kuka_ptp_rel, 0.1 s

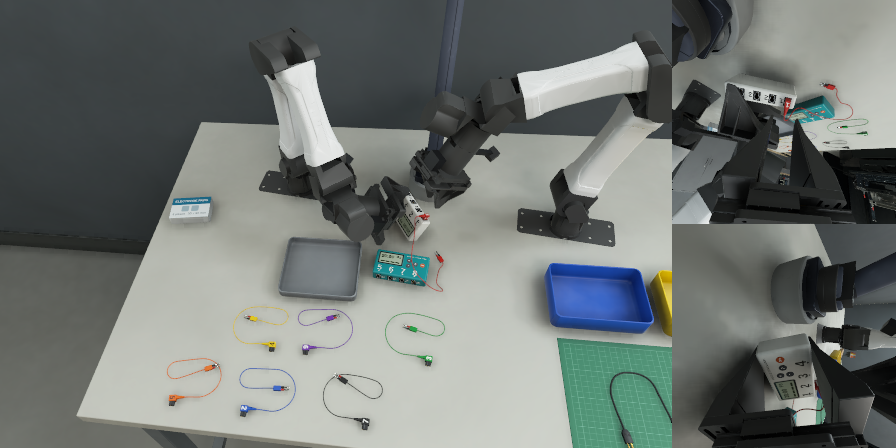R joints 44 -5 153 16 32 21, 87 -62 39, -47 72 -50, -26 43 87, 60. L joints 77 -16 123 43 99 25, 132 22 110, 26 -44 -86, 78 62 -8, 28. Camera 848 53 919, -59 -21 -78, -25 97 -6

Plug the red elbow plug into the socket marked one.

R: GRIP(49.8)
L: PTP_REL {A1 0.00, A2 0.00, A3 0.00, A4 0.16, A5 0.07, A6 0.04}
